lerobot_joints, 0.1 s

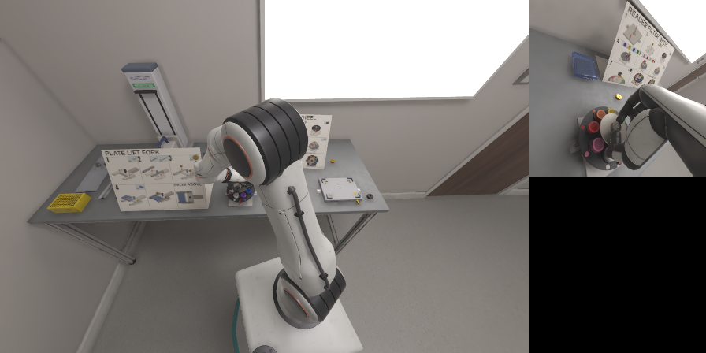R joints -25 21 119 -70 60 109, 563 77 61, 1 -4 -100, 50 -87 4, 7, tips 24 45 154, 25 84 156, 9 64 89, -14 61 80, -31 60 72. Torso joints 503. Base. Camera 15 133 767, 62 -20 -76, -31 -95 0
{"j1.pos": -24.8, "j2.pos": 21.3, "j3.pos": 119.3, "j4.pos": -70.5, "j5.pos": 59.7, "j6.pos": 109.0, "grip.pos": 5, "thumb_x.pos": 24.5, "thumb_y.pos": 45.2, "thumb_z.pos": 154.3, "index_x.pos": 25.4, "index_y.pos": 83.9, "index_z.pos": 156.3, "middle_x.pos": 9.1, "middle_y.pos": 64.0, "middle_z.pos": 88.8, "ring_x.pos": -14.1, "ring_y.pos": 60.5, "ring_z.pos": 79.8, "little_x.pos": -31.2, "little_y.pos": 59.8, "little_z.pos": 72.5, "t1.pos": 503.3, "forward.pos": 0.0, "left.pos": 0.0, "turn_left.pos": 0.0}

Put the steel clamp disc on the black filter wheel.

{"j1.pos": -24.8, "j2.pos": 21.8, "j3.pos": 119.3, "j4.pos": -70.7, "j5.pos": 59.3, "j6.pos": 109.7, "grip.pos": 0, "thumb_x.pos": 25.4, "thumb_y.pos": 52.3, "thumb_z.pos": 151.8, "index_x.pos": 26.5, "index_y.pos": 77.9, "index_z.pos": 154.2, "middle_x.pos": 9.1, "middle_y.pos": 64.0, "middle_z.pos": 88.7, "ring_x.pos": -14.1, "ring_y.pos": 60.7, "ring_z.pos": 79.7, "little_x.pos": -30.7, "little_y.pos": 59.8, "little_z.pos": 72.4, "t1.pos": 503.3, "forward.pos": 0.0, "left.pos": -0.1, "turn_left.pos": 0.0}
